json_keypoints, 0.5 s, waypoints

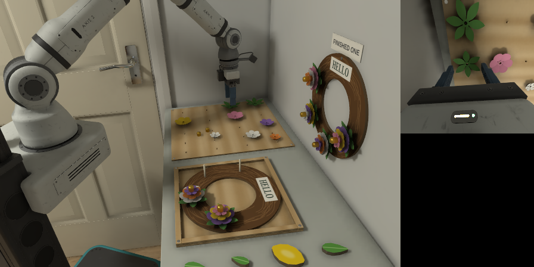R 551 -385 41, 0 -1 -100, -88 -47 1, 66. Base. Camera -473 -663 499, 81 33 -50, 33 -94 -8
{"arm": {"points": [551.4, -384.7, 160.5, 589.1, -365.0, 40.2, 512.8, -405.6, 40.8]}, "base": [0.0, 0.0, 0.000]}

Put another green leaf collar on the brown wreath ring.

{"arm": {"points": [551.0, -384.8, 144.4, 588.6, -364.6, 24.2, 513.0, -406.5, 24.6]}, "base": [0.2, 0.0, 0.000]}
